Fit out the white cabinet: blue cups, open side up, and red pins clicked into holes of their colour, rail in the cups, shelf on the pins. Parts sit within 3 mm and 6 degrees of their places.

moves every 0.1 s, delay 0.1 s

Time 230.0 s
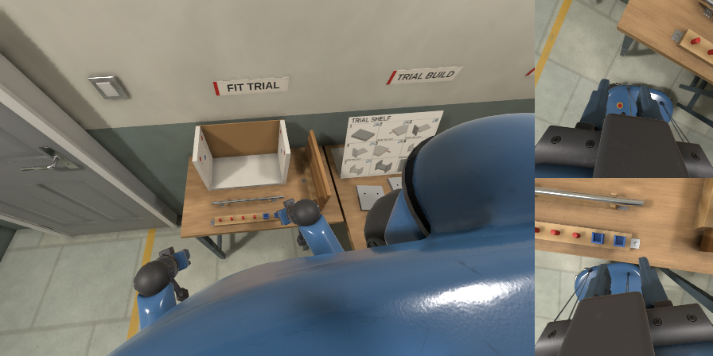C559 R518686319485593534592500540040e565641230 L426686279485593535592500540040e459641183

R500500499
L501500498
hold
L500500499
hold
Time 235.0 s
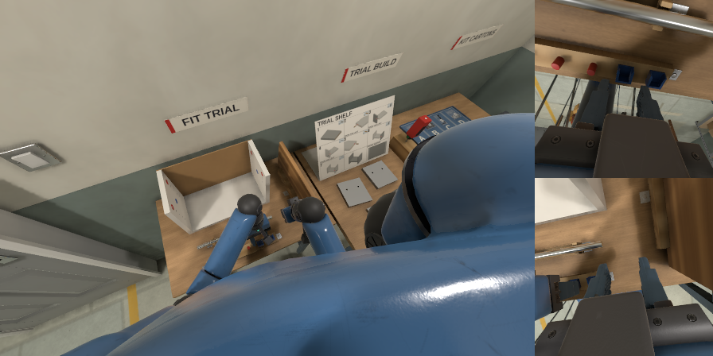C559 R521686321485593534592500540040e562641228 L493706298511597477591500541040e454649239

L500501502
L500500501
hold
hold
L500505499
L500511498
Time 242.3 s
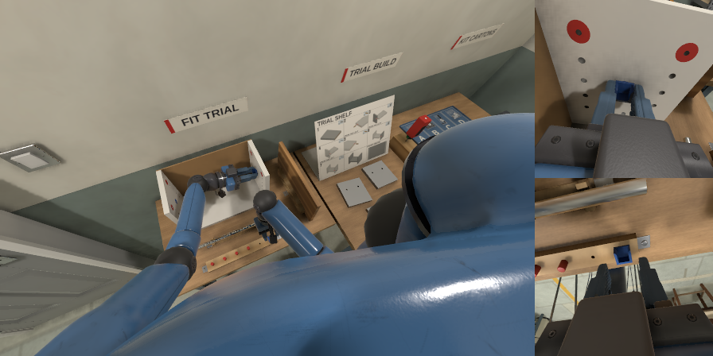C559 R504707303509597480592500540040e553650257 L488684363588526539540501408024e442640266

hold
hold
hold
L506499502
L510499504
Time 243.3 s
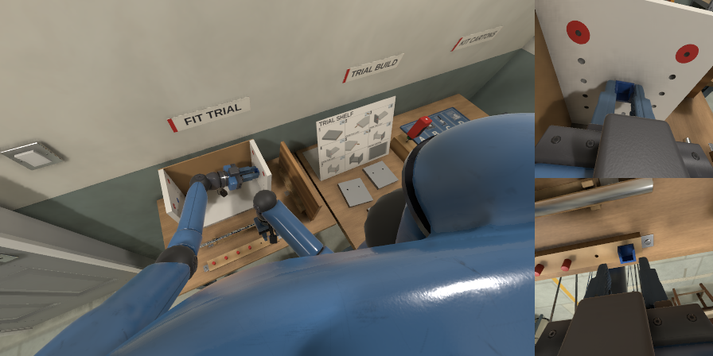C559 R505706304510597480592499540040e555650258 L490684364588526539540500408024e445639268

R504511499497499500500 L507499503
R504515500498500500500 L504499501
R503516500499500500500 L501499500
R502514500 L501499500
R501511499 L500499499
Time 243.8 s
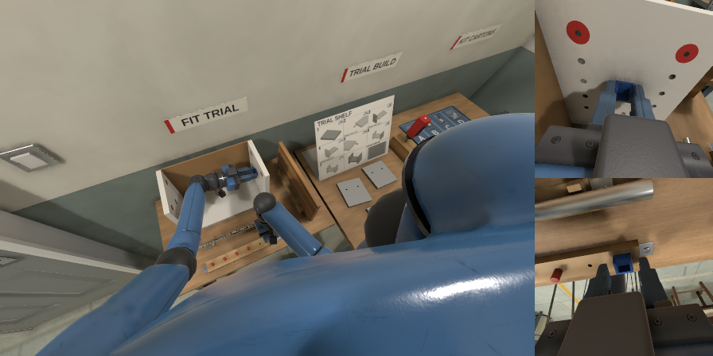C559 R505713302510597477591500541040e553650257 L488684363588526539540501409024e443640265

R500506500
hold
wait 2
R500500499
R500500499500500500460 L499499499500500499512
hold
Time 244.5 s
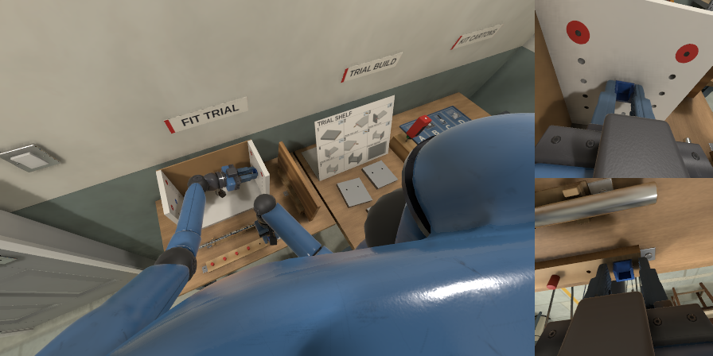C559 R504716302510597477591500541040e552650257 L488684363588526539540501409024e443640265

hold
hold
hold
hold
R500499500
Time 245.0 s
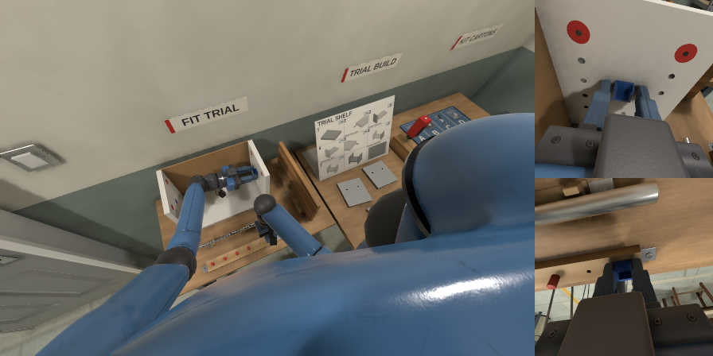C559 R505716302510597477591500541024e553650258 L488683363588525539540500409036e443640266

R500497500 L498500499
R500493500 L495500498
R500488500 L491500496
R500484500 L489500494
R497484502501497504500 L491500491499498501500
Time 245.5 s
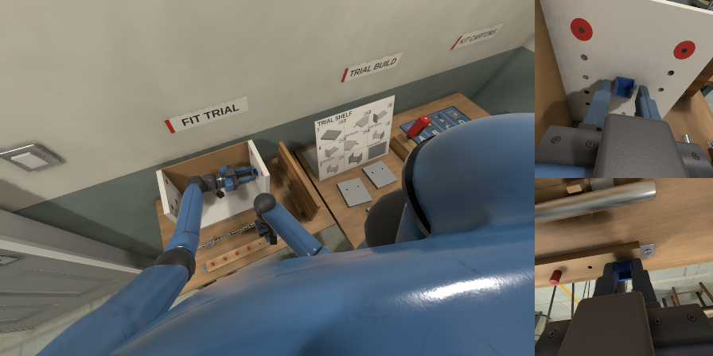C559 R504713302510597477591500541024e553650257 L485683362588525539541500409036e442640265

R494486506503493508500 L494499488497495503500
R491489509505491511500 L495499484495492504500
R489490511506490513500 L494498480495491504500
R486491513506489514500 L492498477494489504500
R484492514506488514500 L489498475493488504500
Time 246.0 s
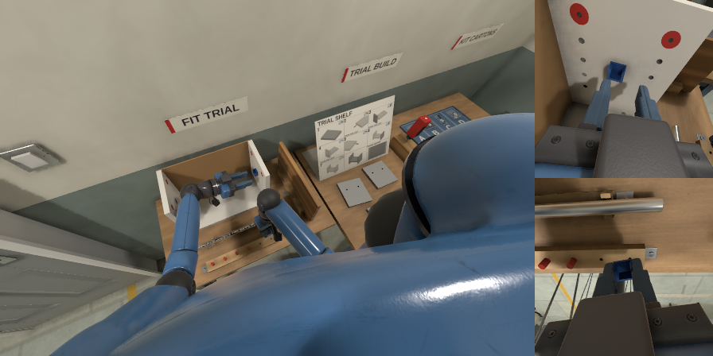C559 R501705306497599484584511553024e554650255 L481683355582532546550497413036e443646250

R482493515506488514500 L486498473492488504500
R480493516506489515500 L484498471492487503500
R477493516506489515500 L482500468492486503500
R476493516506489514500 L480501467491486504500
R474493516506489514500 L478501466491486504500
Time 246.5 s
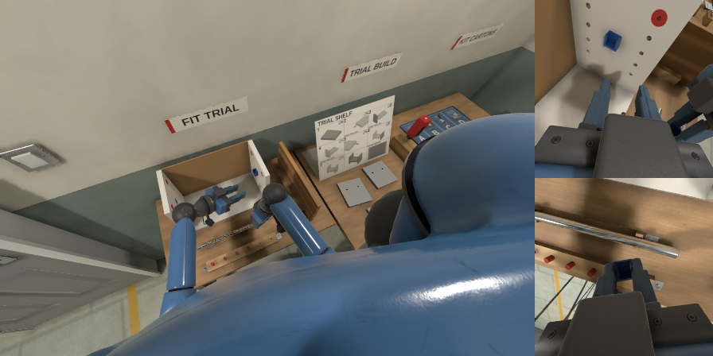C559 R490701314473596491565525571024e553650255 L473682339566546559570490429036e446651225

R472493516506489514500 L477502466491486504500
R469492514506489514500 L478503466490486503500
R466491513506489515500 L479505466490486503500
R464490512506489515500 L481507467490486503500
R462489511506489514500 L483509468490485503500
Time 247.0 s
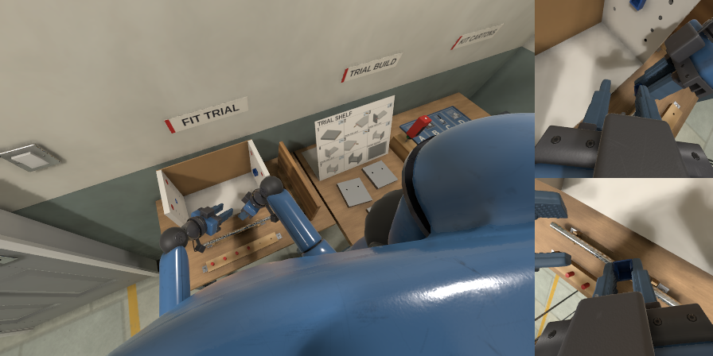C559 R474697323450586493541531586024e549651261 L461684320546561564587484453036e450649204

R460488508506489514500 L484510470490485504500
R459488507505489514500 L486511471490485504500
R459487507505489515500 L488512473490485503500
R459487506506489515500 L489514474490486503500
R460488505506489515500 L491515475490486503500
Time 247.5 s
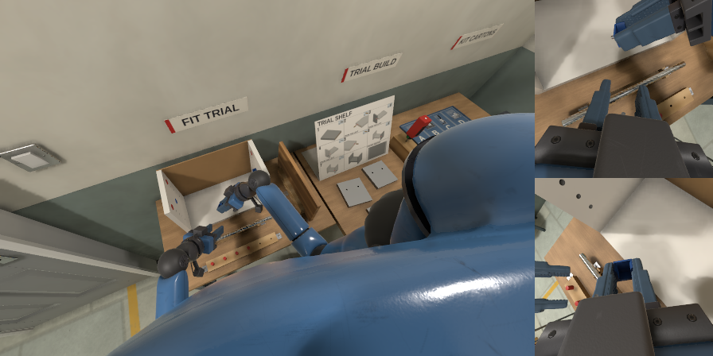C559 R452691328431571489513528595024e541651271 L453689304523576561597484483036e452644189

R462488505505489514500 L493514476491486503500
R464489505505489514500 L494514478491486503500
R466489505505489515500 L494514479491486503500
R470490505504489515500 L495514480491487503500
R474490505504489515500 L496514481491488502500
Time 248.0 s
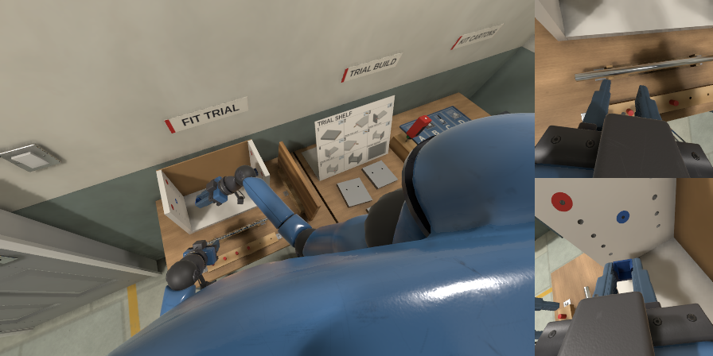C559 R431685330417551478486518597024e531648282 L449697291504586551599489512036e446641181

R478491505505489515500 L496513483492489502500
R483492504505489514500 L497511485493489502500
R490494504504490513500 L498510487494490502500
R495495504503492511500 L499509489495492502500
R498497502502496506500 L500507491495494501500
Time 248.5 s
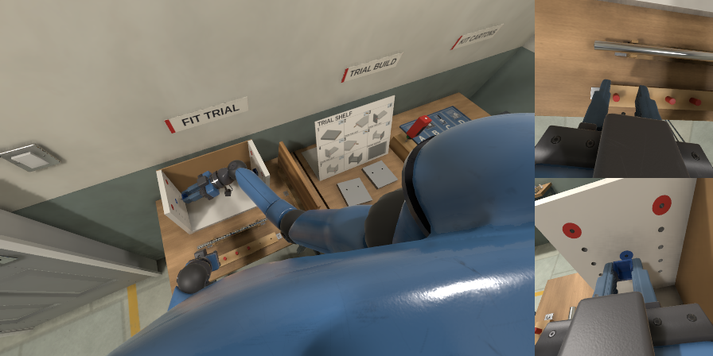C559 R420681332412530464463504593024e522643294 L447704282490592537594496533036e440641181

R498499500 L500505493496495501500
R499499499
R500499499
hold
hold
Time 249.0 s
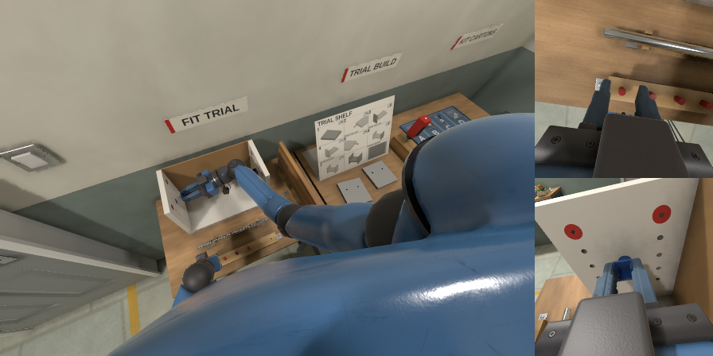C559 R419680333412526461460500591024e520641297 L446706279486594532592500540036e438641183

R496504499
R493508497
R492508497
R493506497501500500500
R495503498
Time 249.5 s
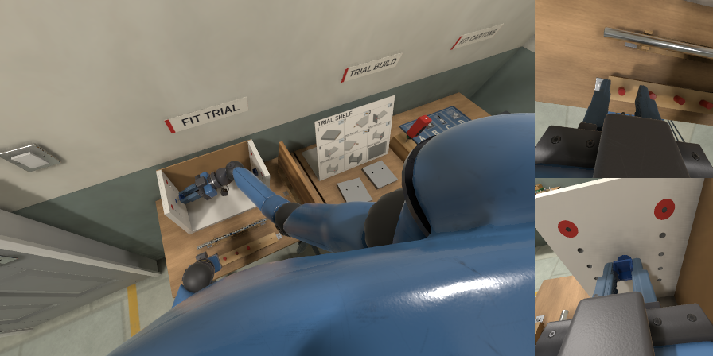C559 R417682332412526461460500591024e518640298 L446706279486594532592500540036e438641183

R496501498
R497501498
hold
R499500500
R498500501
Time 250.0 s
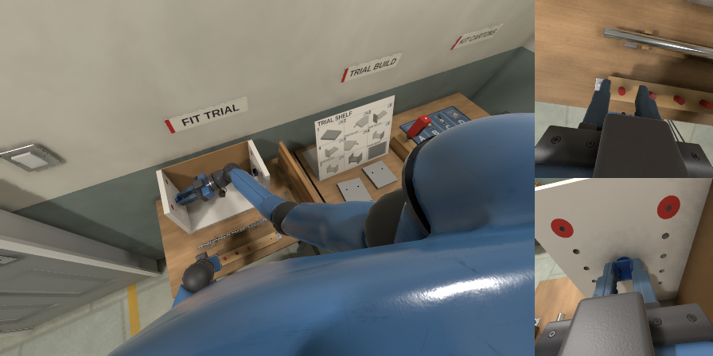C559 R415684331412526461460499591024e516640298 L446706279486594532592500540036e438641183

R497499499
R496499498
R497500498
hold
hold
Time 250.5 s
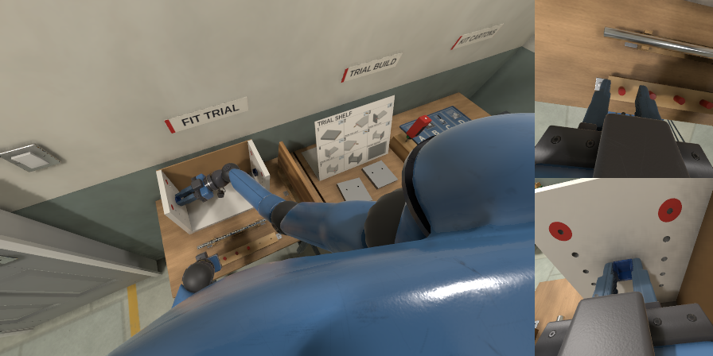C559 R413683331412526461460499591024e515639298 L446706279486594532592500540036e438641183

R495500498
R491500496
R488500495
R486500494
R486500494
R486500494 L497502499
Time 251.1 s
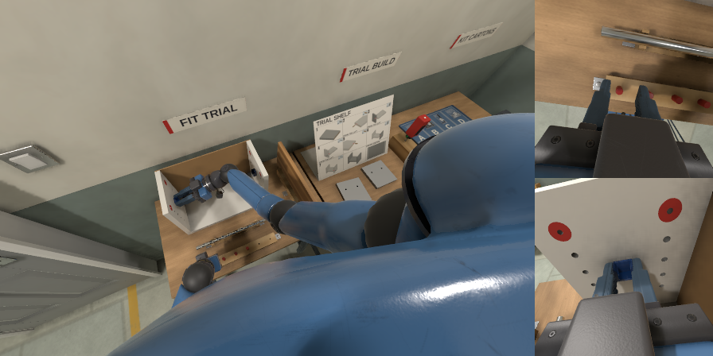C559 R411684330412526461459499591024e513639298 L446706279486594532592500540036e436641182

R490500496 L497506498
R494500497 L497511497
R497500499 L498515497
R500500500 L499516498
R501500500 L499514500
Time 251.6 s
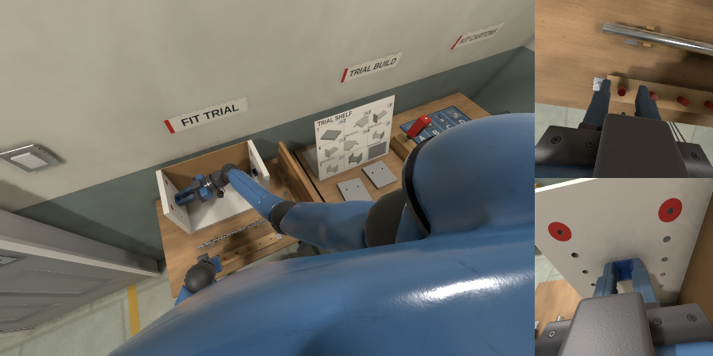C559 R413684330412526461460499591024e515639298 L447710278486594531592500540036e437641183

R501500500 L500511500
L501506500
hold
L500500500
hold
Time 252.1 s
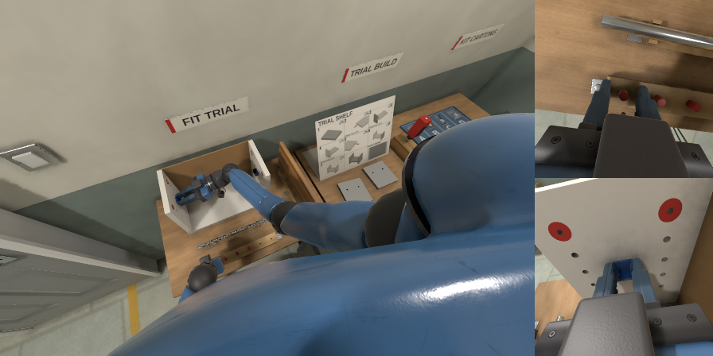C559 R414684331412526461460499591024e516639298 L447715278486594532592500540036e438642184

R502500501500500500512 L500500500500500500464
hold
hold
hold
hold
hold
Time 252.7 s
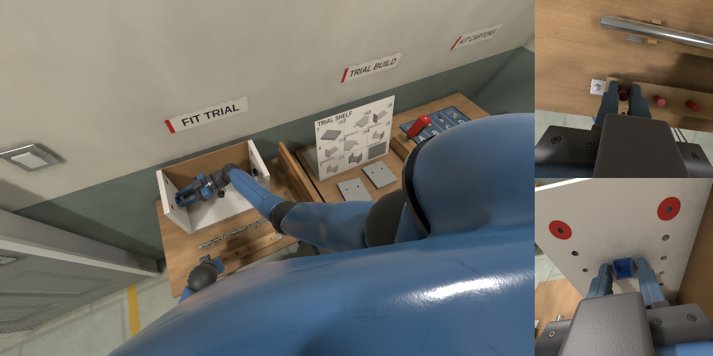C559 R414684331412526461460499591036e516639298 L447715278486594532592500540011e438642184

hold
hold
L500499500
R503499501 L500497500
R506499502 L500493500
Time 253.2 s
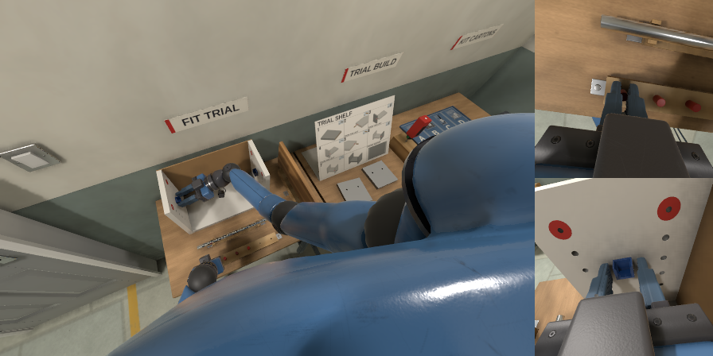C559 R414684331412526461460499591036e516639298 L447715278486594532592500540010e438642184

R509500504 L500488500
R512500504500500499500 L500484501500500499500
R515500500499504497500 L500484505501499496500
R518500495498509494500 L499486509503500492500
R523500491497513492500 L498487514505500489500
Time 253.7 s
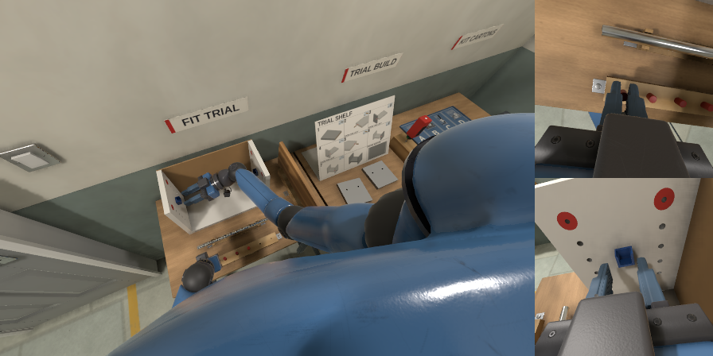C559 R421684332411529465464502593036e521642295 L447708280491594533591495540010e440641182

R527500489497514490500 L498487519507500487500
R532501487496515490500 L499488523508500484500
R535501487496515490500 L499489526508500483500
R538501487496515490500 L500489529508499483500
R539501486496516490500 L501488531508499483500
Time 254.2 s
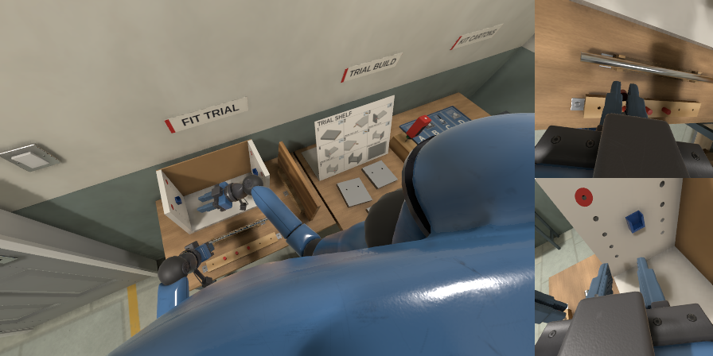C559 R437684326411544487492512599036e538650274 L446702292516588545586465538010e454643187

R539503485495516490500 L503488533508500482500
R539504484495515490500 L506486534508501482500
R538506483496515490500 L510485534507500483500
R535507482496515490500 L513484535507500483500
R531509482496515490500 L519482535508500482500
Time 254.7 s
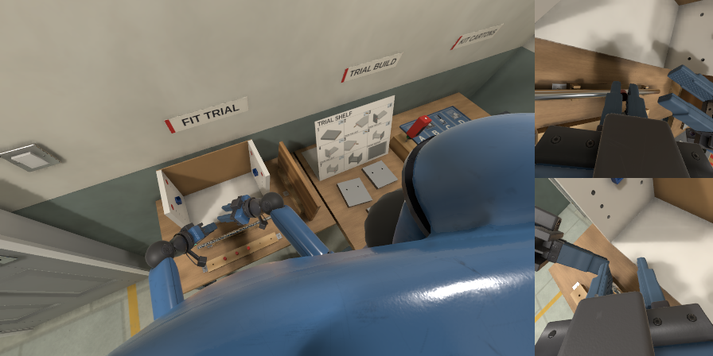C559 R459687317421561508524518595036e556649253 L449695310543571557568434531010e455648202

R527511482495515489500 L523479535508500482500
R523513483495515489500 L527478535508500483500
R520514483496515490500 L530477535508500483500
R517515483496516490500 L532477533508500482500
R514515483496516490500 L533476531508500482500
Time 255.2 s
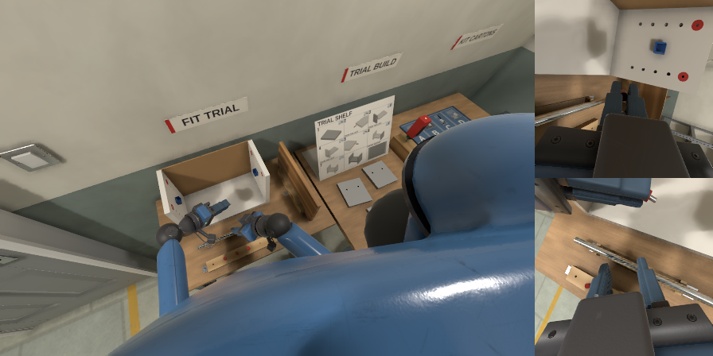C559 R473693307439576523554518583036e571645245 L463683330562544565543412519010e449650214

R512515484495516490500 L533477529508500482500
R511515485495516489500 L532478527508500483500
R509514486496516489500 L530480524507500484500
R507513487496515490500 L527482520507501485500
R507513488496515490500 L523485516506500487500
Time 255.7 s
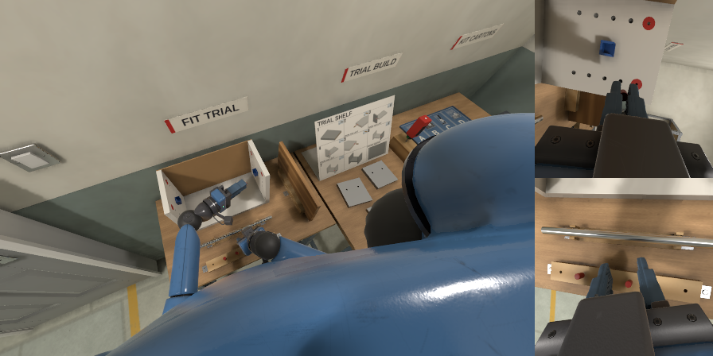C559 R478701299464588532578510561036e576645255 L480671345571513569512401505010e446651225

R505511489496515490500 L518488512504500490500
R504509491496513491500 L511493507502500494500
R503506493496510493500 L505498502
R502503496498506496500 L502500500
hold
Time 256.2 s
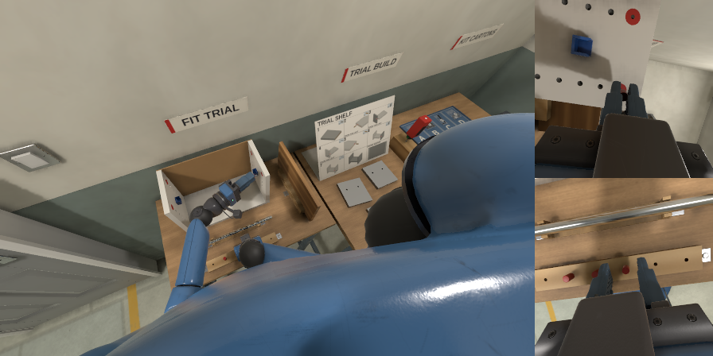C559 R481706294485594532591500541036e569648261 L487667349572500570499400500010e446650230

hold
R500500500
L501500500
L507501502
L512501503501501501500
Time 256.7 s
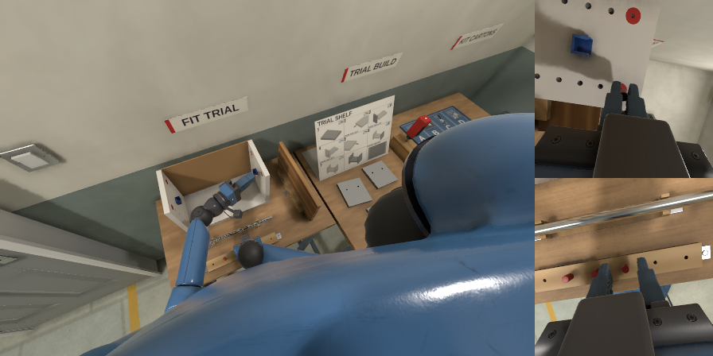C559 R481706294486594532591500540036e568648261 L487667349572500570500400500010e446650230

L511500503
L507500502
L504501500
hold
L501502501
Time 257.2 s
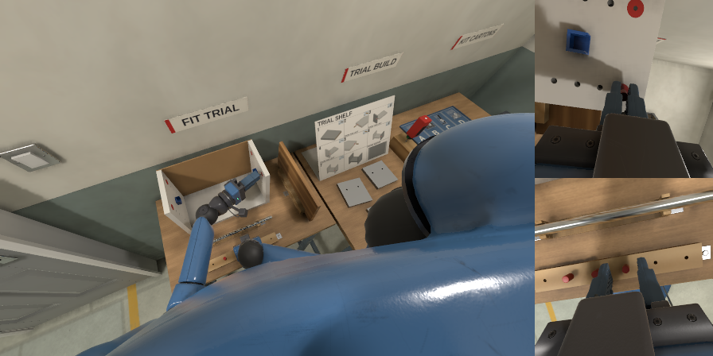C559 R481706294486594532591500540036e568648261 L492667351572500569500400499010e447650232

L502501502
L504500503
L506499503
hold
L506499503
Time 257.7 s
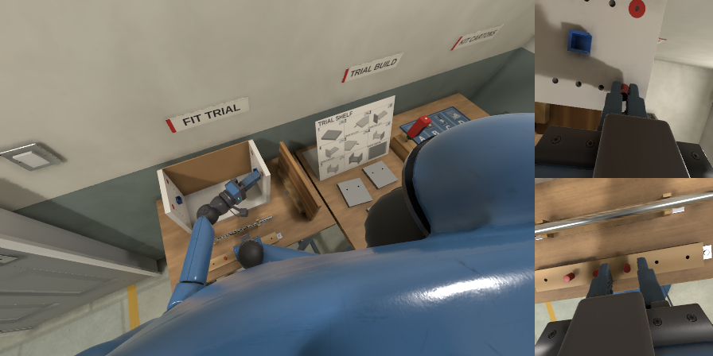C559 R481706294486594532591500540036e569648262 L493668351572500569500400499010e448650233

hold
hold
L502499501
L499499500
hold
hold
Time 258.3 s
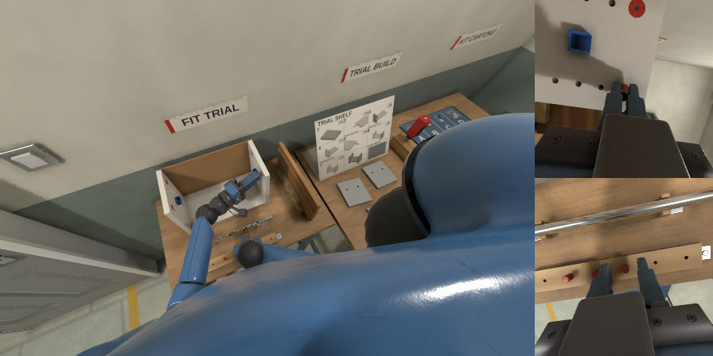C559 R481706294486594532591500540036e568648261 L491668350573500569501400499010e447650232

L502499500
hold
L502500501
L502500503
L504500503
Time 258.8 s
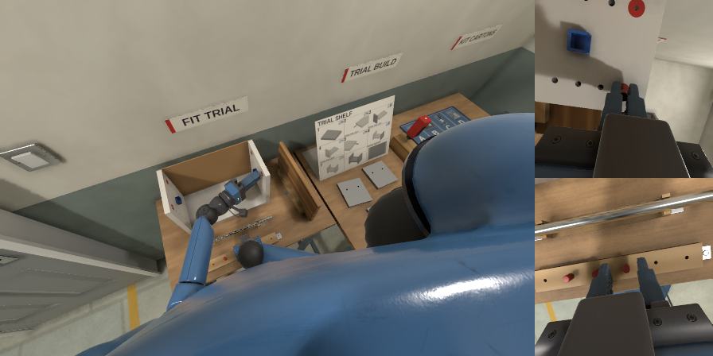C559 R481706294486594532591500540036e568648262 L492668351573500569500400499010e447650233

L506499503
hold
hold
hold
L506499503
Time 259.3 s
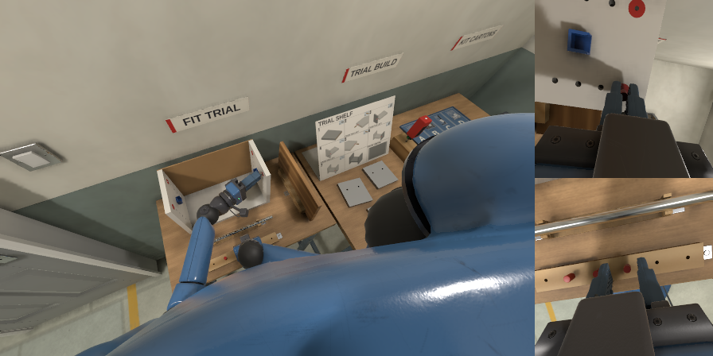C559 R481706294486594532591500540036e569648262 L493668351572500569500400499010e448650233

L505499503
L500499501
L495500498
L490500496
L488500494
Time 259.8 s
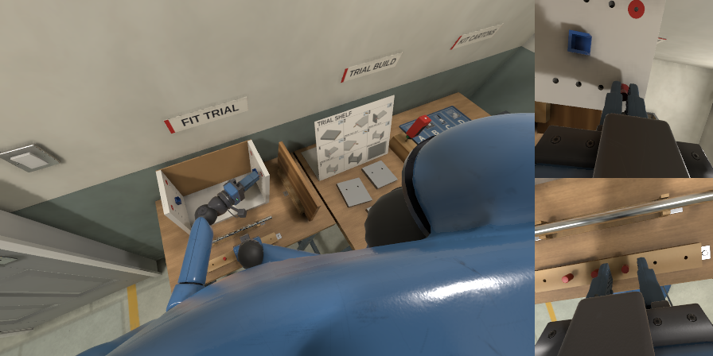C559 R481706294486594532591500540036e568648261 L490668350573500569501400499010e446650232

L491500495
L496499498
hold
hold
hold
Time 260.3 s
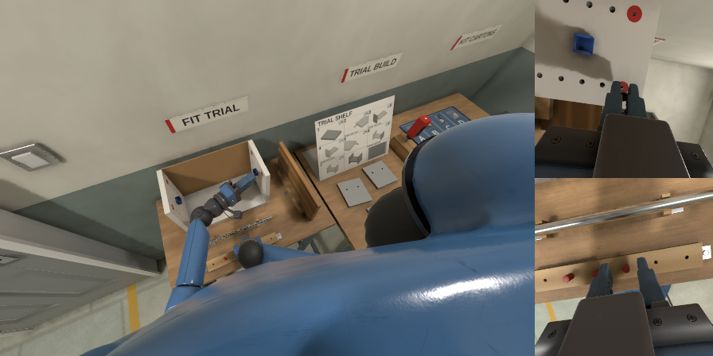C559 R481706294486594532591500540036e568648262 L488668349573500569500400499010e447650231

hold
L506499503499499499500
L511499506
L510499505
L506500503
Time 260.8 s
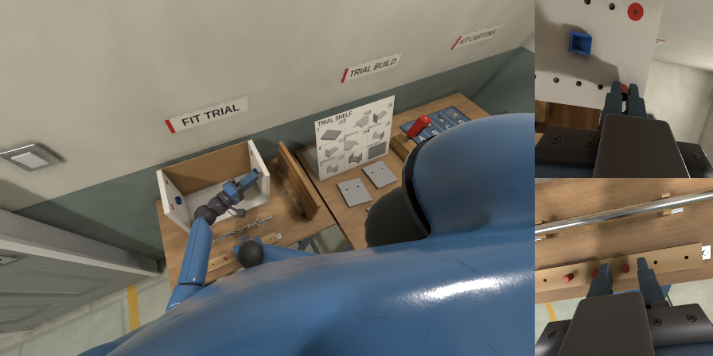C559 R481706294486594532591500540036e568648262 L491667351572500569499400500010e447650232

L504502501
hold
L502501500
L502500502
L504500502
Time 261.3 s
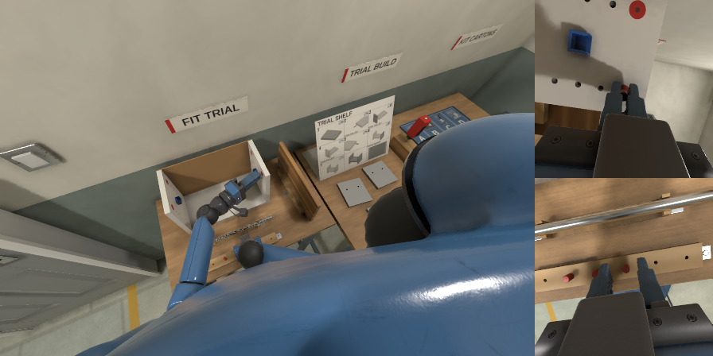C559 R481706294486594532591500541036e568648262 L492668351572500570499400500010e447650232

L505499502
L505499501
hold
hold
L508499503
